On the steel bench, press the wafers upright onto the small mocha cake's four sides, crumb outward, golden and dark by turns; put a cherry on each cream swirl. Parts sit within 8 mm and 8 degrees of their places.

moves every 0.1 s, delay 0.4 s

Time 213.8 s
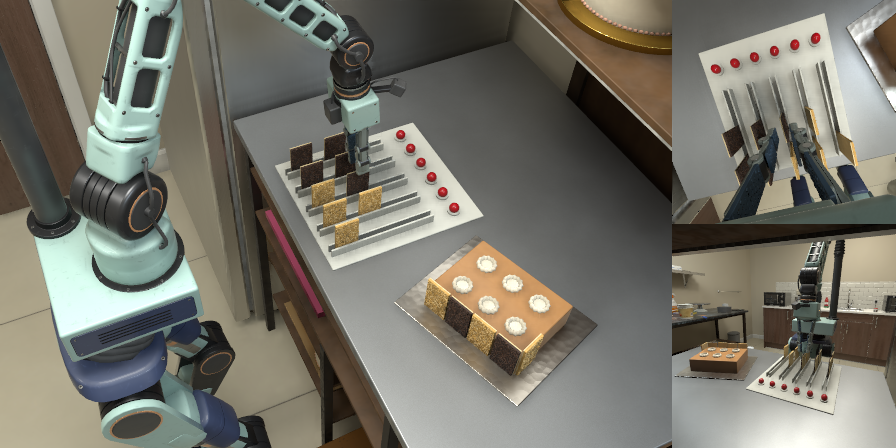C551 R516761501508600504540500408022e450634469

hold
hold
R500499500500500500486
hold
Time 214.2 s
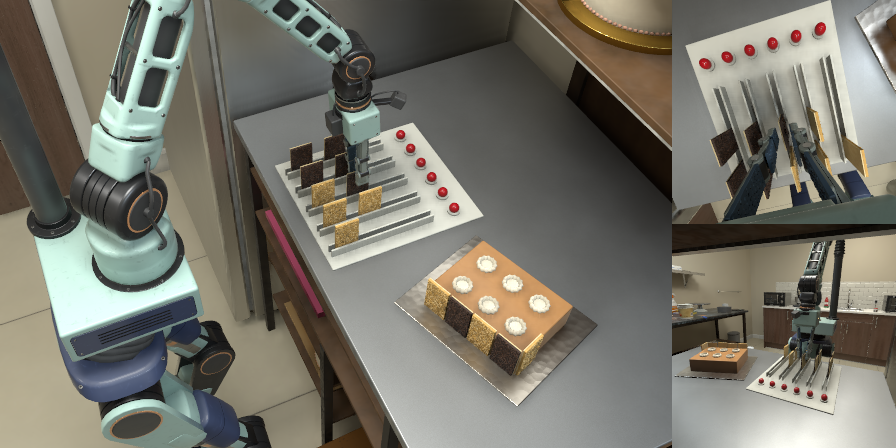C551 R516768500507600503540500409022e454637473

R500500500
hold
hold
hold
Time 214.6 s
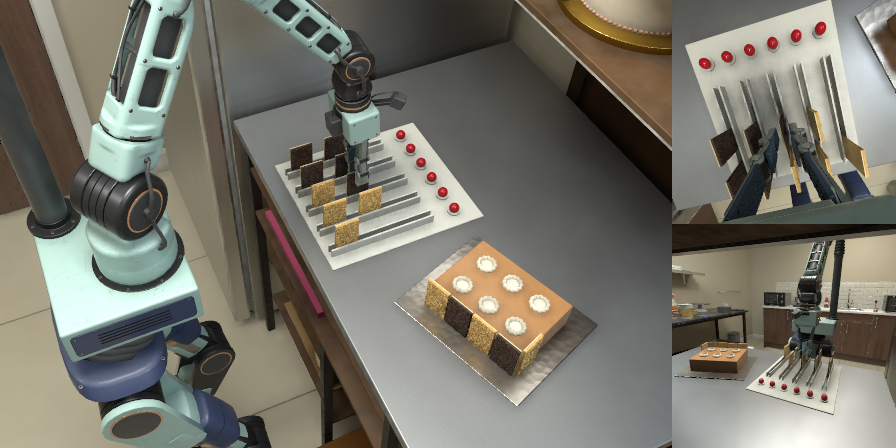C551 R516768500507600503540500409016e454637473

R500494500
R500488500
R500484500
R502481499
R509473495501501500500
R517466489502502501500
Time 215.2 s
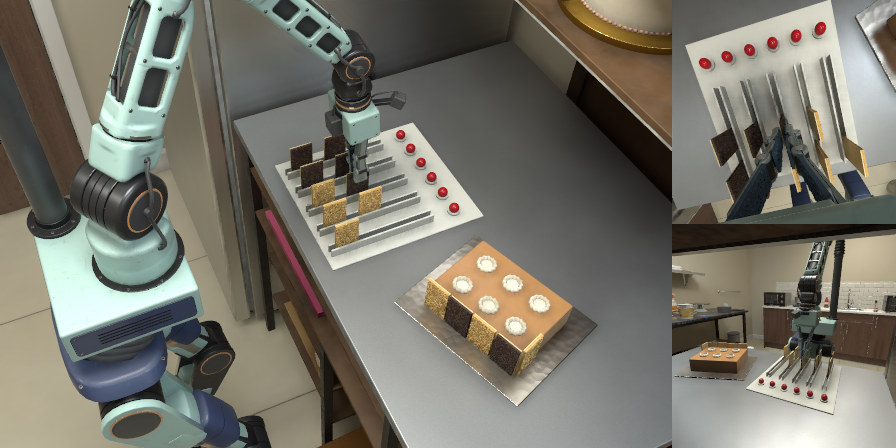C551 R516768500507600503540500409007e454636472

R526462480502502501500
R533463473
R538468466500500499500
R541475461499498499500
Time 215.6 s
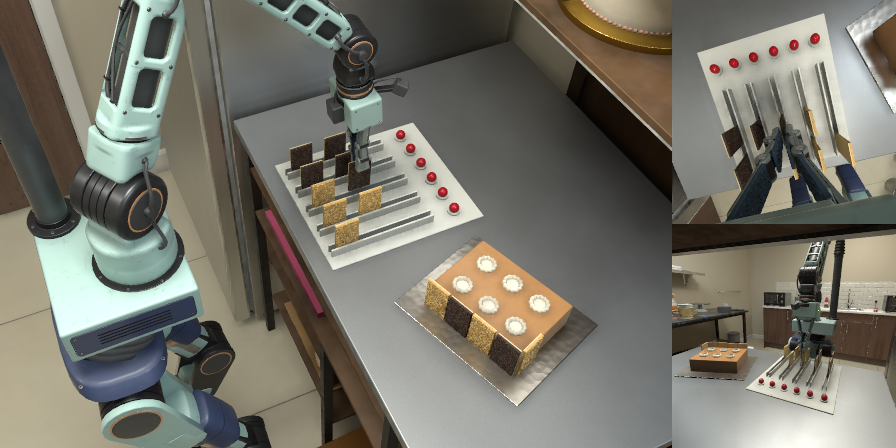C551 R517759500507600503540500408007e451633468

R542483458498497498500
R544488454498495497500
R543492453497494497500e523510497
R542494452496493497500
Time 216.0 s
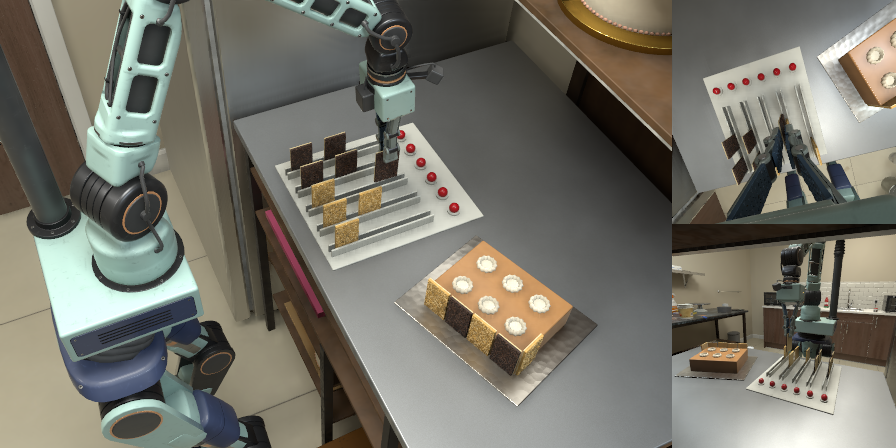C551 R531743489507600505538502408007e452632461

R542498454496493497500
R542500453496493497500
R541503452496492497500
R541505452497492497500
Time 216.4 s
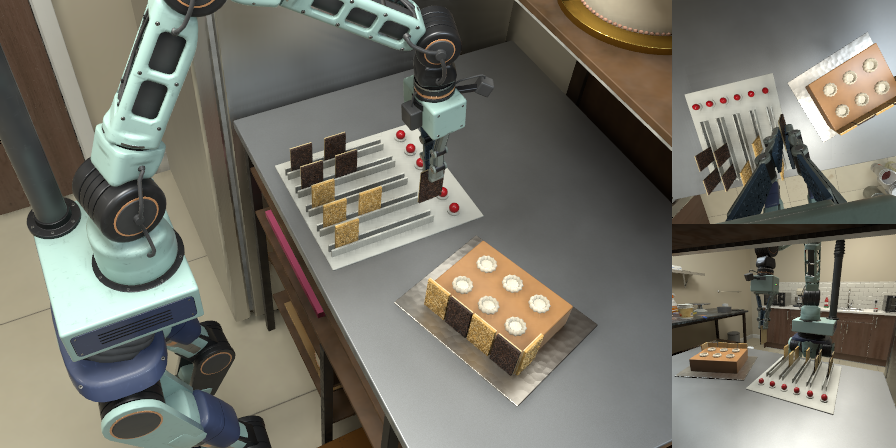C551 R549737470509600503545499411007e462635459

R540508452497492497500
R540510451497492498500
R539514452498493499500
R538518453499494499500
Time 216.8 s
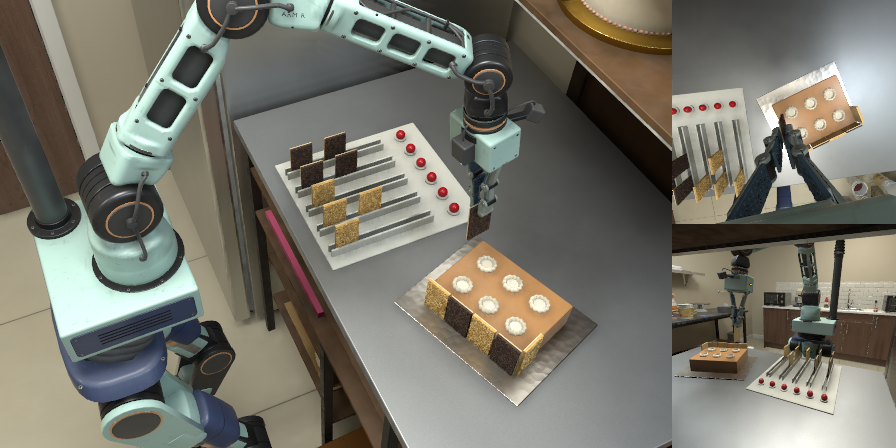C551 R565737452512599500553493416007e475641455

R534524457500495500500
R528529462501496501500
R519534472503498502500
R510536481504500503500
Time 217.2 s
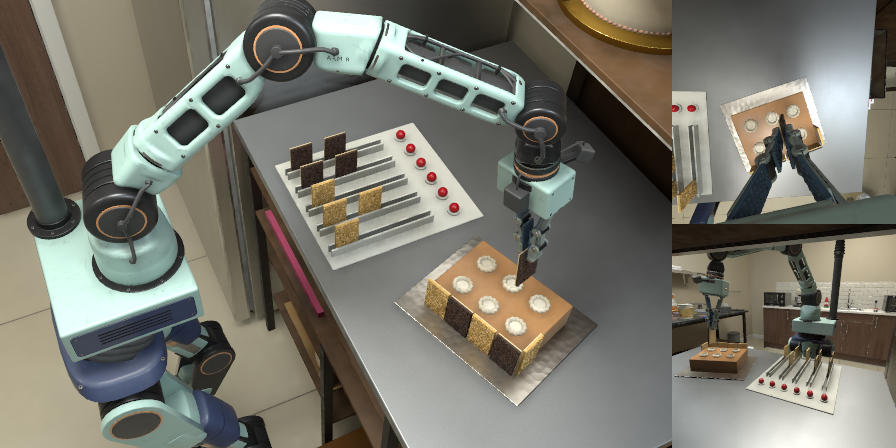C551 R584741429514599498564489424007e490653446

R502536490504501503500
R497530497504501503500
R496518500
hold
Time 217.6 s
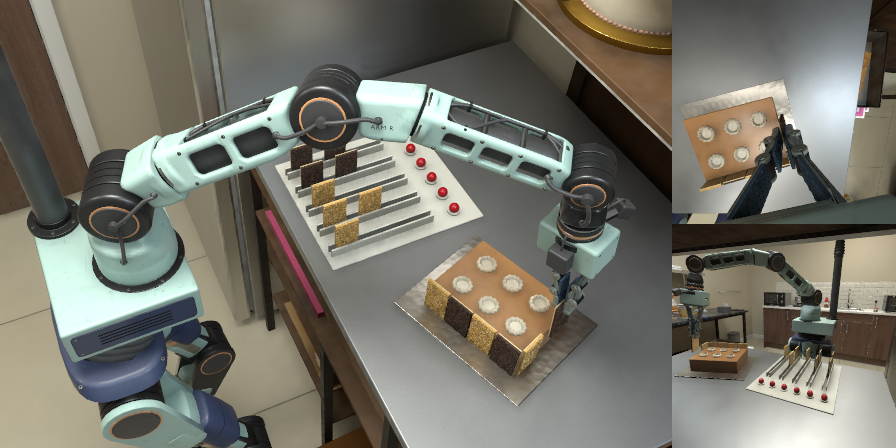C551 R596753412511599501568493427007e504671433

R500499501500500500500
hold
hold
hold
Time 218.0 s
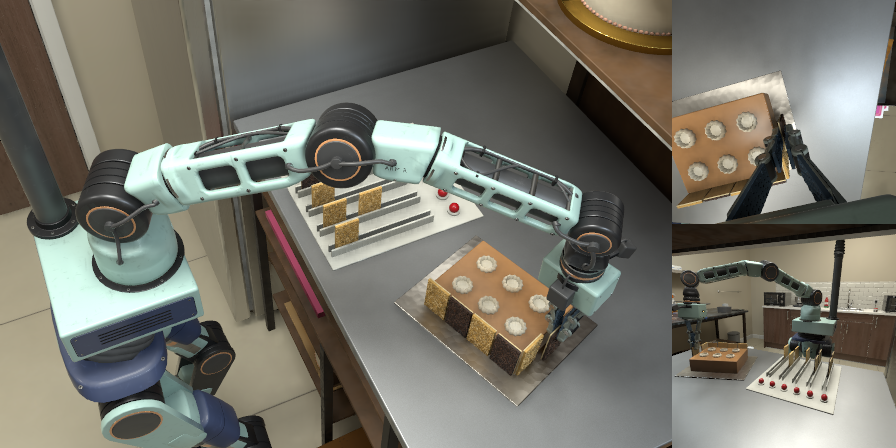C551 R596766410506600506568500426007e508680428

R497502503500500501500
R494504507
R493504508500500501500e498493510
R494502507
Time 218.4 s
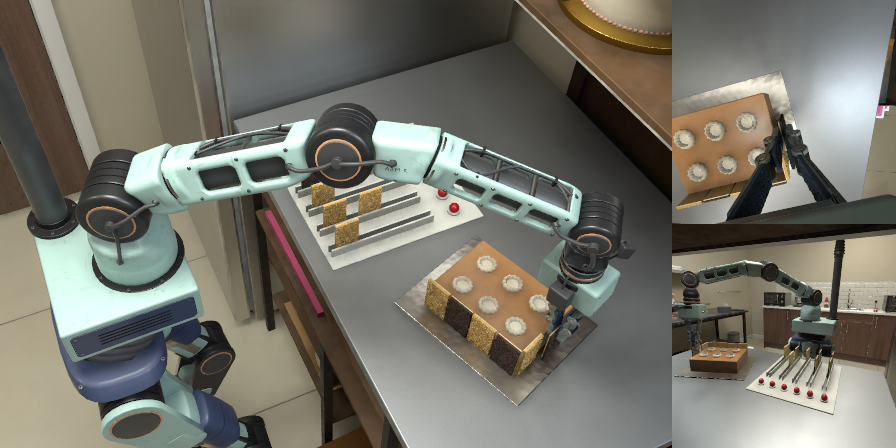C551 R596766410506600506568500426007e508680428

hold
R497501503
hold
hold
